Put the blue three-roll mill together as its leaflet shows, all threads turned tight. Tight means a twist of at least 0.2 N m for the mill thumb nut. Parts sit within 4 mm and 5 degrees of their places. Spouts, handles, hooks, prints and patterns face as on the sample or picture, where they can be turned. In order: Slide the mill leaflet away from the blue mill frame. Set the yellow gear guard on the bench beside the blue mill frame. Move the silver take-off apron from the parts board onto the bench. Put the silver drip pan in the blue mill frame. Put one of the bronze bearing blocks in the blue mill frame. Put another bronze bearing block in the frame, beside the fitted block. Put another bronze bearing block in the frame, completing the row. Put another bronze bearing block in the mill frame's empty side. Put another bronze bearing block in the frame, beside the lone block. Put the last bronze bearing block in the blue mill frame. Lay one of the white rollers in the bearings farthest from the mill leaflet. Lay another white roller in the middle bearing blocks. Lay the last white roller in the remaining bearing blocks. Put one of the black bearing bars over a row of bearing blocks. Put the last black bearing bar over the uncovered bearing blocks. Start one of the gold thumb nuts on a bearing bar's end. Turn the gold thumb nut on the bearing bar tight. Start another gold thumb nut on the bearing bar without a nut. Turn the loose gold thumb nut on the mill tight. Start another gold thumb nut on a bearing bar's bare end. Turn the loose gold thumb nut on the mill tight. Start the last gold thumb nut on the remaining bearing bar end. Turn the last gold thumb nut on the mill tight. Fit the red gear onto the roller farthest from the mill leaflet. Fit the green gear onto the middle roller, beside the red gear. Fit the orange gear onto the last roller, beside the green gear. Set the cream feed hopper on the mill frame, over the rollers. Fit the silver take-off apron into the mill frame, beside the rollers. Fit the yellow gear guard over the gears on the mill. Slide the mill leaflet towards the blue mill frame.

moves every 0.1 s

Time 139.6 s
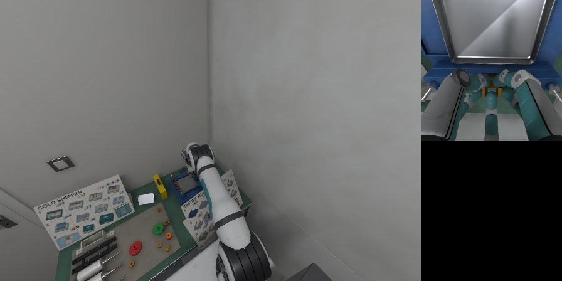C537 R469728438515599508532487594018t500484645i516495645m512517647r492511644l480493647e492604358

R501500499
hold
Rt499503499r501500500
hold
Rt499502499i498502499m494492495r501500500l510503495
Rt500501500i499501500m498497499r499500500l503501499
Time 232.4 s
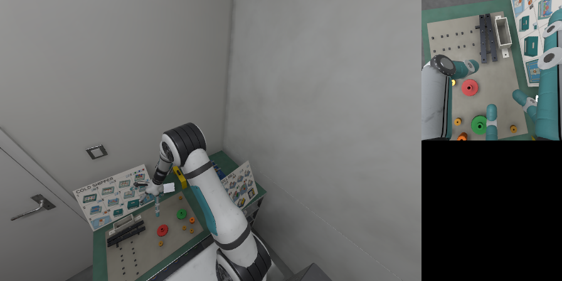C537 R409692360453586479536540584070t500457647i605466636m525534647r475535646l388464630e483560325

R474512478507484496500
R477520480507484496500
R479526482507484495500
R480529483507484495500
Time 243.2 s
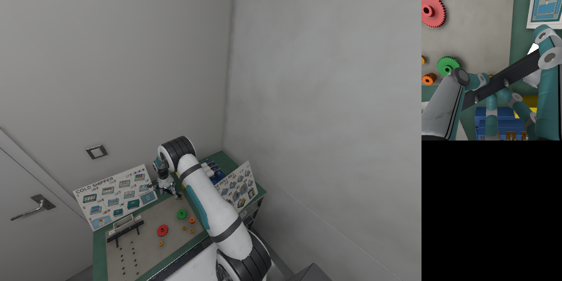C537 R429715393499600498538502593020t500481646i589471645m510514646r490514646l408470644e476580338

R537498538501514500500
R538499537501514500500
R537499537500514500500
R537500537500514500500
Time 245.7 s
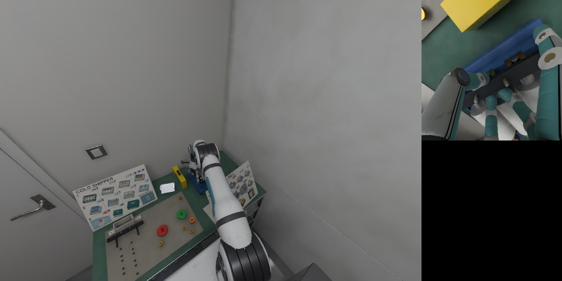C537 R470725438499600498582503558020t500481646i589471645m510514646r489514646l408470644e498604360

R500501499
R500499499
hold
R501498499m500490496r501491496
hold
R501499499t500510494m499493497r501493497
Rt500504498m500497499r500498499
R502499500t500499500m500501500r499500500
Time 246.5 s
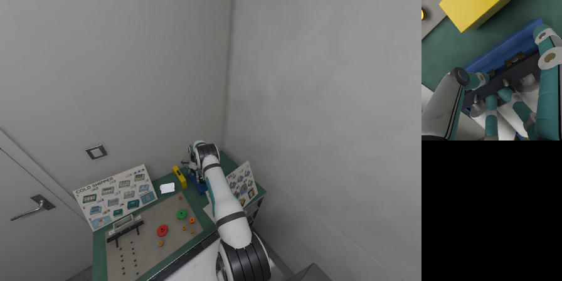C537 R470726439499600498582503558021t500480647i589471645m510514646r489514646l408470644e498605361

Rr499501500
R502499500m501501500
R502499500t500500499m501501500r499501500
R502499500t500499499m502501500r499501500
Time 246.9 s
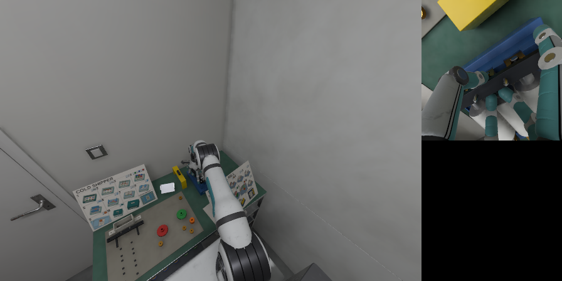C537 R471726439499600498582503558024t500478647i589471645m511515646r488515646l408470644e498605361

R502499500m501501500
Rm501501500r499501500
R500499499t500498500m502503500r498503500
R500498498t500499500m501502500
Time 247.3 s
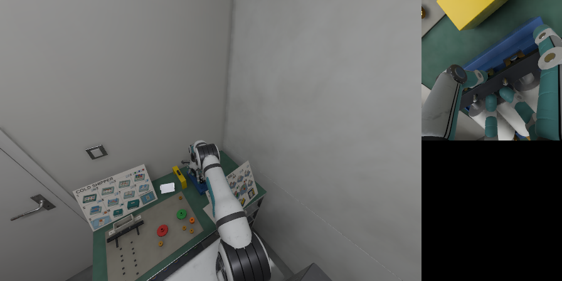C537 R471726439499600498582503558028t500476646i589471645m512517646r487516645l408470644e498605361

R499494498t500495500i509497495m503505501r496507501l492498495
R497488496500499500500t500493500i516495491m505507501r495509501l488496492
R492483491500497501500t500490500i516495490m507510501r494510501l484495489
R486481484501494501500t500489500i514495490m508510500r493510500l488496491
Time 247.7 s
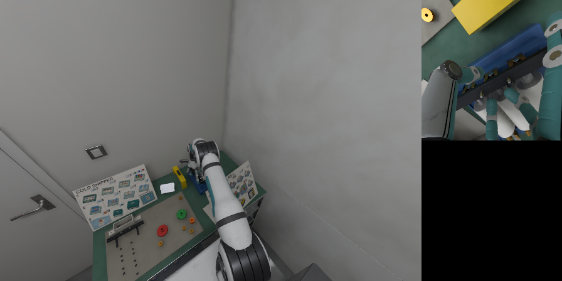C537 R468721436498600498580503560047t500467646i604466637m518525647r482526646l396466636e497600359

R476484475502490501500t500489500i509497492m508511500r493510500l490497492
R467489466502487501500t500491500i507498494m506508500r494508500
R464492462502485501500t500495500
R463493461502484501500l498499498
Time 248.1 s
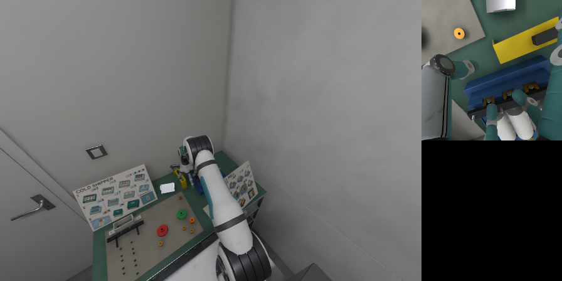C537 R454716422497600501565502576069t500457646i612464630m525534647r475534647l388464630e491588352

R462494461502484501500
R462495461503484501500
R462497461503485501500
R462499461502485501500
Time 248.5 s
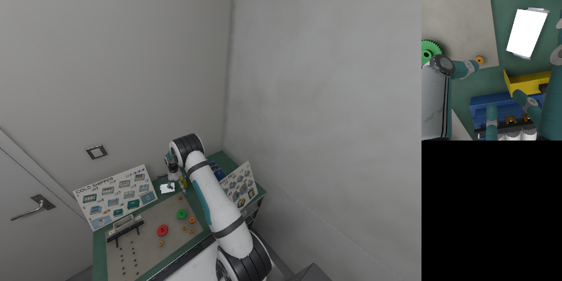C537 R436715405495600504545498589069t500457646i612464629m525534647r475535647l388463629e482581343

R462499461502484501500
R463499461503484500500
R463499462503484500500
R463499461503484501500
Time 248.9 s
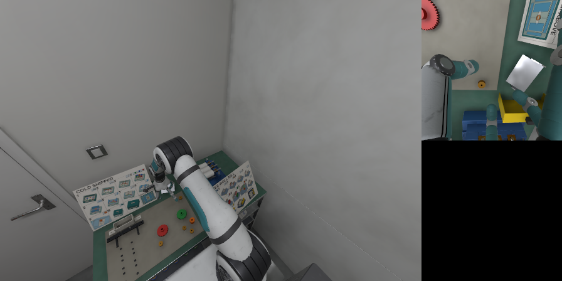C537 R419715387494600508522494597069t500457646i612464629m525534647r475535647l387463629e473578334

R463499461503485501500
R463499462503485500500
R463500462504485500500
R463501462504484500500
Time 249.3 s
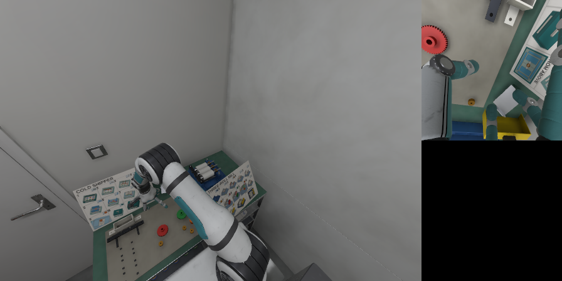C537 R402715370491599512498488599069t500457646i612464629m525534647r475535647l387463629e465577324

R465507463503484499500
R467515465503485499500
R468523467504485500500
R470528468504484500500
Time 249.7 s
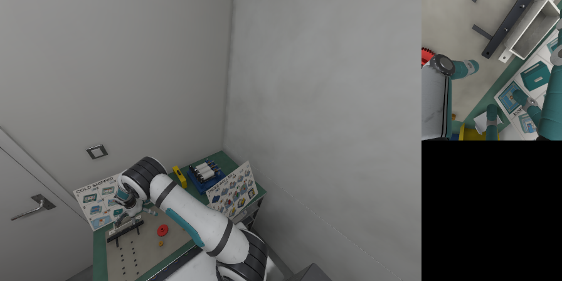C537 R387724355490598515474483595069t500457646i612464629m525534647r475535647l387463629e455584316

R471531469504484499500
R471531469504485499500
R473530471504486500500
R476526474504487500500
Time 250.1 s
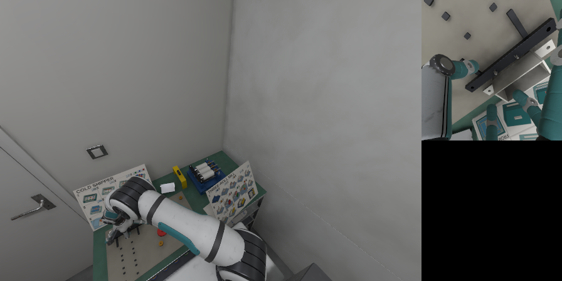C537 R374738342488597519453478585069t500457646i612464629m525534647r475535647l387463629e446598308

R483518481503491500500
R490511488502494500500
R496504495
hold
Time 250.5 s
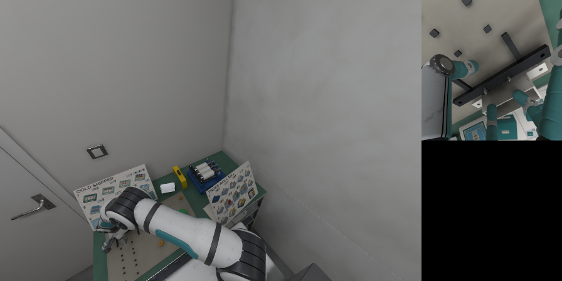C537 R369742337487597520446476581069t500457646i612464629m525534647r475535647l387463629e443605305

hold
hold
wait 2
R502502500
R502505500
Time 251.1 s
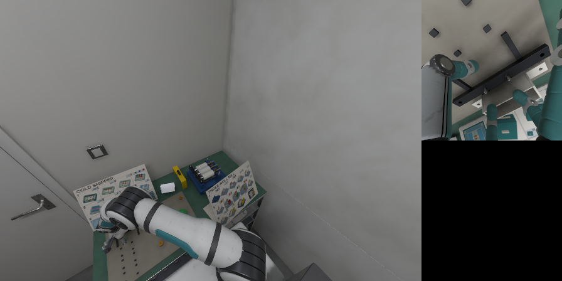C537 R370743337487597520446476581069t500457646i612464629m525534647r475535647l387463629e443605305

R501509500500501500500
R501511500
R501511500500501500500
R501509500
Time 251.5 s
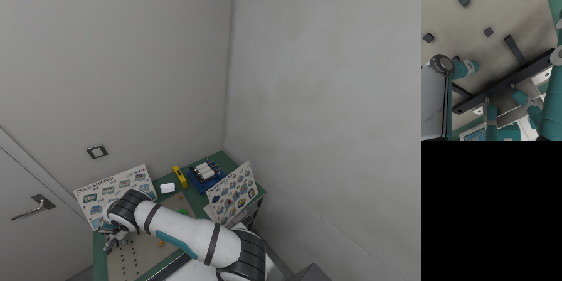C537 R369748338487597520447476582069t500457646i612464629m525534647r475535647l387463629e442610305

R503506498
R504504497m501502500
R505501494
R506499492
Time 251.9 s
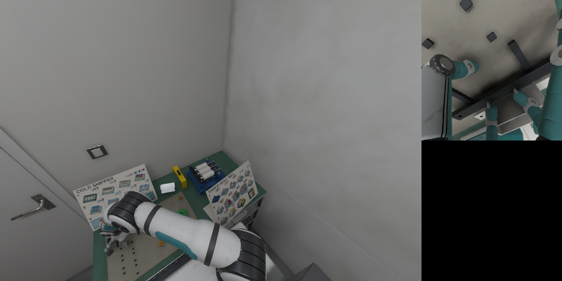C537 R370750336487597520448476582071t500458646i612464629m525536647r475536647l387463629e442611304

R507499490m500499500
R507498490m500498500r500498500
R506496491
R505494493
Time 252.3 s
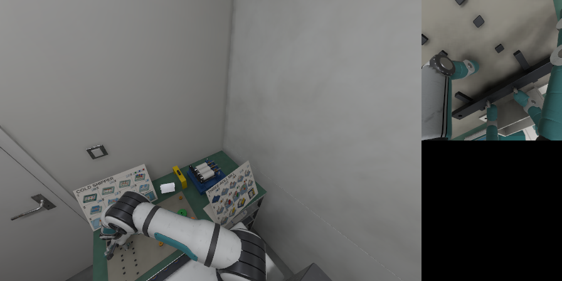C537 R373749332487597520447476582071t500457646i612464629m526536647r475536647l387463629e442608303

R504489496m500498500r500498500
R503487498
R502489499
R501491500r500501500
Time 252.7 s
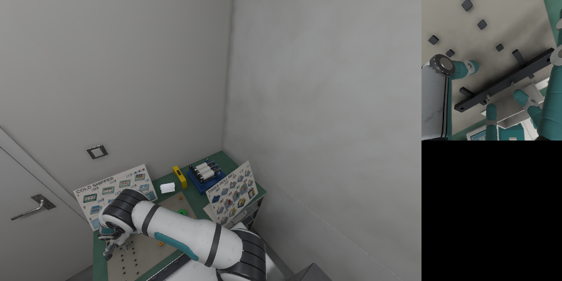C537 R374745331487597520448476582069t500457646i612464629m526534647r475534647l387463629e442604302

Rr500501500
Rm500501500
hold
hold
